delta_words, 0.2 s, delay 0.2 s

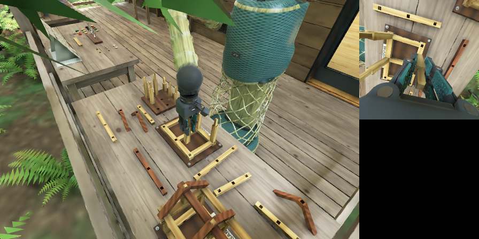R 32 558 538, 0 100 1, -81 1 -59, 19. Base. Camera 743, 0 69 72, 100 0 0

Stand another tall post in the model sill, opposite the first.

R right 12 down 27 near 23 cw 1 close 9 B500500500
